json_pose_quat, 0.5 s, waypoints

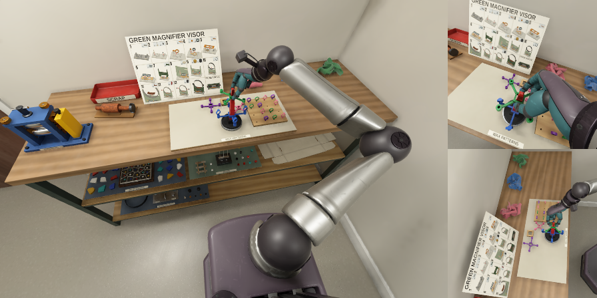R 596 28 179, -5 43 -90, 100 6 -3, 12, tips 15 27 124, 15 64 126, 7 44 64, -10 43 57, -22 41 52. Base. Camera 14 143 642, 57 -8 -82, -13 -99 0
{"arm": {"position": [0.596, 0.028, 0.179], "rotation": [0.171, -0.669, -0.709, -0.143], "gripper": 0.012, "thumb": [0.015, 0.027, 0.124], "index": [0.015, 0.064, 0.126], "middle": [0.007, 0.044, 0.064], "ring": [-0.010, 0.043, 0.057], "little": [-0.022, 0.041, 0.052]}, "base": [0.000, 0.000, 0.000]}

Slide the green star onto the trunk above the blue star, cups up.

{"arm": {"position": [0.598, 0.026, 0.161], "rotation": [0.232, -0.667, -0.694, -0.142], "gripper": 0.000, "thumb": [0.016, 0.033, 0.123], "index": [0.016, 0.058, 0.125], "middle": [0.007, 0.045, 0.064], "little": [-0.021, 0.041, 0.052]}}
